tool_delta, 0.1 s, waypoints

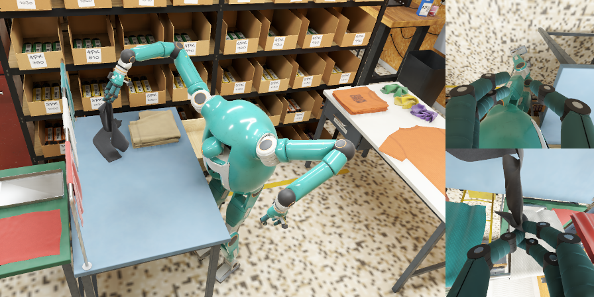R -466 1090 1578, -42 82 -39, 57 -9 -82, 0, tips 0 -1 144, 12 11 145, -12 -2 146. L 343 1318 1062, -8 97 25, -95 0 -31, 27, tips 0 23 146, 12 -21 147, -12 -21 147. Base. Camera 2279, 6 65 76, 100 -10 0

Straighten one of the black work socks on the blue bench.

R498505497499500499500t500521486i500481491m500482488 L500501500500500501500i500500500m500500500
